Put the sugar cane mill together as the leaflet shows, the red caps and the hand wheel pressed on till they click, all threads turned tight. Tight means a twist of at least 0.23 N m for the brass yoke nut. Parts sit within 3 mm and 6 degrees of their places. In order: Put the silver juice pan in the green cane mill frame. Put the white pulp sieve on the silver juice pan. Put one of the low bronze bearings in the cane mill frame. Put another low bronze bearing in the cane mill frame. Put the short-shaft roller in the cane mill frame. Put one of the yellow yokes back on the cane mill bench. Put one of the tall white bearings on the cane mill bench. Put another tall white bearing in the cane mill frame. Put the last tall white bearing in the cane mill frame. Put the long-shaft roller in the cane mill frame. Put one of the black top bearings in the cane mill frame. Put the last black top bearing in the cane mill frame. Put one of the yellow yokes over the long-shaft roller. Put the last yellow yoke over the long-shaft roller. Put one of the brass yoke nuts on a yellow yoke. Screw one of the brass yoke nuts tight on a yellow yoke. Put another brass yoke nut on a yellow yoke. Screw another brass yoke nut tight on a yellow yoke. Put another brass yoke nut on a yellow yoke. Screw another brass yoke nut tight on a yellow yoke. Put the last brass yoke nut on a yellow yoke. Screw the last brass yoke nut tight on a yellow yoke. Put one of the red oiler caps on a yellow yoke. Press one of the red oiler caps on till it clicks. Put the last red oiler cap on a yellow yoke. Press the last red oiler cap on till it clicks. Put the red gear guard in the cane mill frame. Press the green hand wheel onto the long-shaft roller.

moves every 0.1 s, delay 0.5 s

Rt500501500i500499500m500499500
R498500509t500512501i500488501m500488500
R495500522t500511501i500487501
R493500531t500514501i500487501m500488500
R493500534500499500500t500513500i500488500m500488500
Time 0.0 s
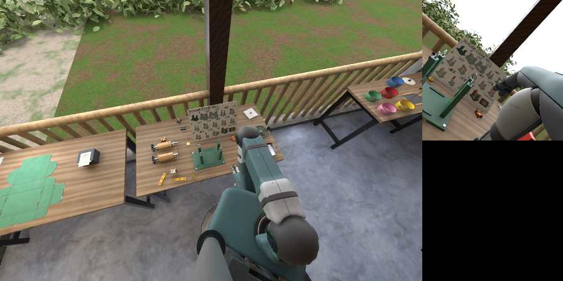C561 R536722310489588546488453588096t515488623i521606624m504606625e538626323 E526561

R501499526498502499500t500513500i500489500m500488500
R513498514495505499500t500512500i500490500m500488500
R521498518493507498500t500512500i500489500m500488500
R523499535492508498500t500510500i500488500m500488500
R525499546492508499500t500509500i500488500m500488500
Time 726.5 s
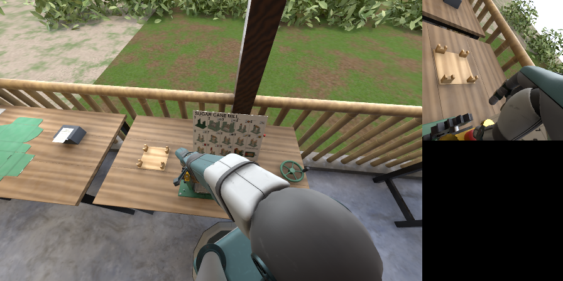C557 R469659320497600505444494583025t515519625i515576625m506544574e522542247 E560557

R502499500497514514500
R502499499498513514500
R503500499497513514500t500501500
R503500500497513514500
R502500500497512514500
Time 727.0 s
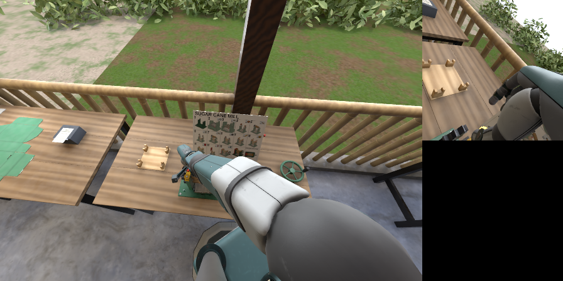C557 R468653320480598505462488592029t515515625i515576625m506544574e525539244 E560557

R502500500497512514500
R502500500497512515500
R502500499497511515500
R502500499497511515500
R502500499496510515500
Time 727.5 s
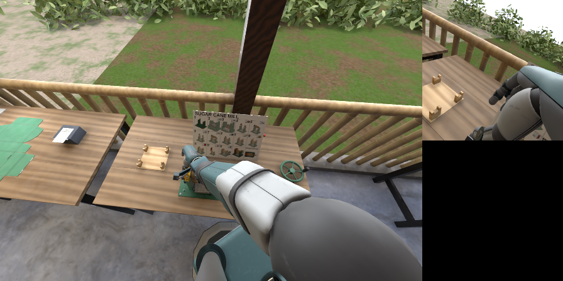C557 R469652320457590507489487599027t515517624i515576625m506544574e525539244 E560557

R502501499496509514500
R501501500497507511500
R501500500499505507500
R501500500500502504500
hold
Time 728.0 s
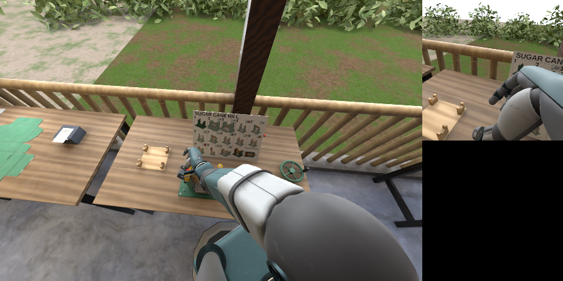C557 R469651320436575514514494599027t515517624i515576625m506544574e525540246 E560557

R500500500
hold
B499500499
B491500490
B477501473
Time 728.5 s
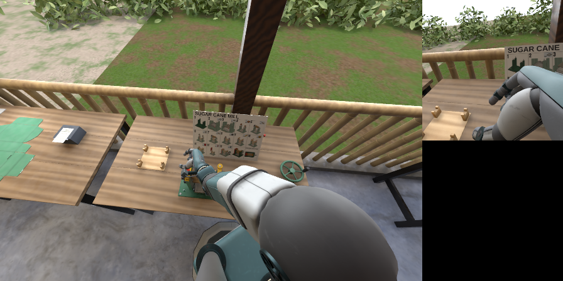C557 R469651320427565518524500597027t515517624i515576625m506544574e524541247 E560557

R499500499 B462502455
B453502445
R500500500 B450503442
B454502445
B464502457
B479501475
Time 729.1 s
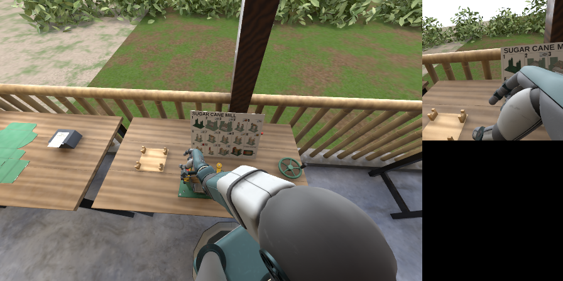C558 R468651320426565518523500597027t515517624i515576625m506544574e523541247 E560557

B495500490
R501500500 B512500491
B527500478
R502500501 B541499463
R503500501 B551498452
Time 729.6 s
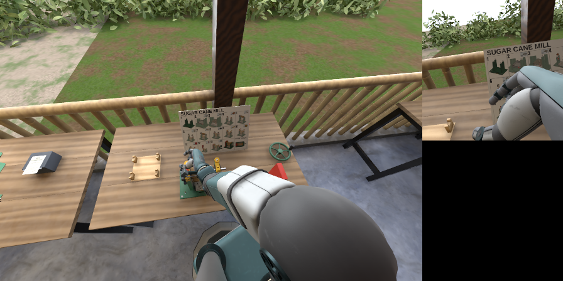C557 R469651320427566518524499597027t515517624i515576625m506544574e525541248 E560557

B558497446
R501499500 B560497445
B559497448
B554497452
B547498459
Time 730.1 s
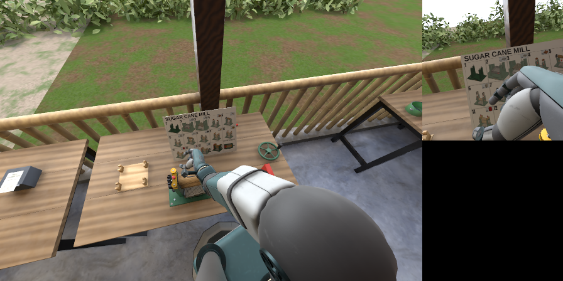C557 R469651320427566518524499597027t515517624i515576625m506544574e521541246 E560557

B535499470
B522499482
R498500498
hold
hold
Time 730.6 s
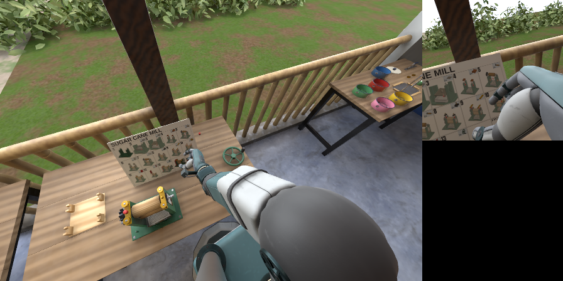C557 R469651320427565518523500597027t515517624i515576625m506544574e521541246 E560557

R500500500
hold
hold
hold
hold
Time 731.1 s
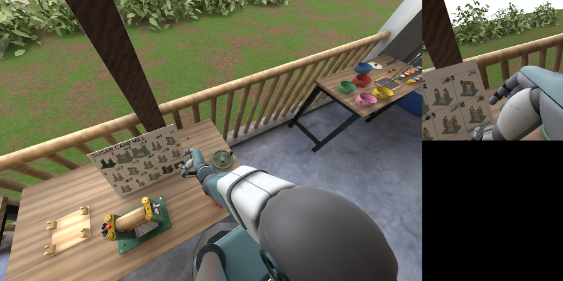C557 R469651320427566518523499597027t515517624i515576625m506544574e525541248 E560557

R500506510500501500500t500502500i500498500
R499513520500502500500t500505500i500495500
R498521531500503500500
R499525539500504500500t500505500i500495500
R501527543500504500500t500504500i500496500
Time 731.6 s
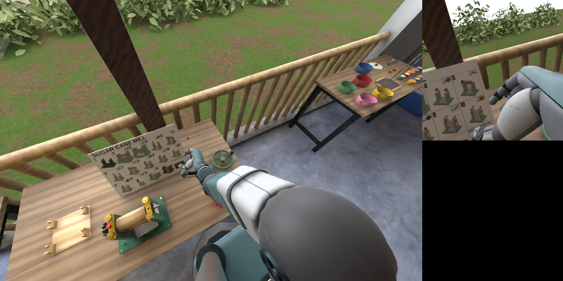C557 R469651320427565518523500597027t515517624i515576625m506544574e524541247 E560557

R502528544500504500500
R504528545500504500500t500507499i500493499m500500497
R505528545500504500500t500501500i500498500m501500500
R507529544500505500500i499500500m500500501
R508531543500504500500m500500502
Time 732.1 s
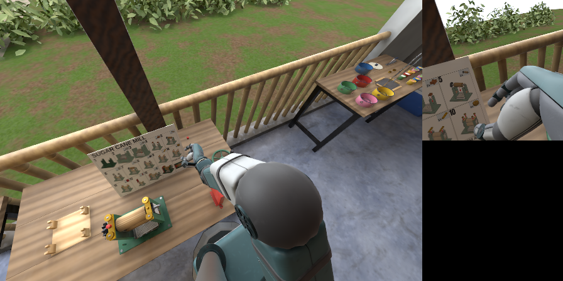C557 R468661335427565521528500596019t515523624i516571625m506544574e520549258 E560557

R510532541500504500500t500499500
R510534539500504500500
R510535535501504500500
R510535531501503500500
R509528524500503500500
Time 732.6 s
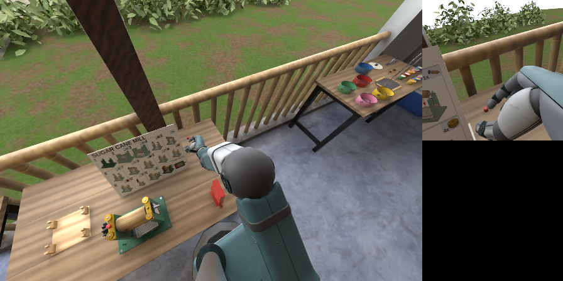C557 R469676358429566526535500594014t515526624i515567625m506543574e517567274 E560557

R507519516
R504509508
hold
hold
hold
